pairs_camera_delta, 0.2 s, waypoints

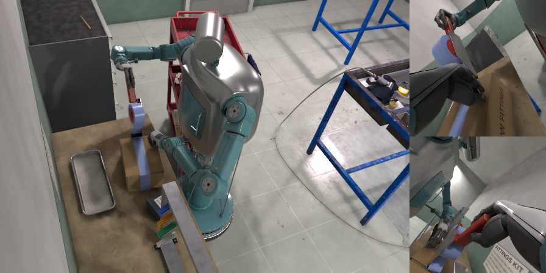R -357 -245 1784, 23 97 -1, 27 -7 -96, 15, tips 12 33 123, 24 61 126, 3 65 126. L -244 42 1808, -29 47 83, 65 74 -19, 4, tips 15 -37 125, 22 -56 125, 4 -56 125. Base. Camera 1526, 11 -67 -73

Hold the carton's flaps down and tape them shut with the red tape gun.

R: position x=+0 y=-2 z=+1 rotation rx=-0.4 ry=+0.1 rz=-0.2 grip=-14 thumb thumb_x=+10 thumb_y=+35 thumb_z=-17 index index_x=-4 index_y=-27 index_z=-13 middle middle_x=+1 middle_y=-17 middle_z=-8 | L: position x=+0 y=+5 z=+3 rotation rx=-0.3 ry=+0.1 rz=-0.5 grip=+9 thumb thumb_x=-1 thumb_y=+10 thumb_z=+1 index index_x=+0 index_y=+0 index_z=+0 middle middle_x=+0 middle_y=+0 middle_z=+0 | base forward=+0 left=+0 turn_left=+0.0
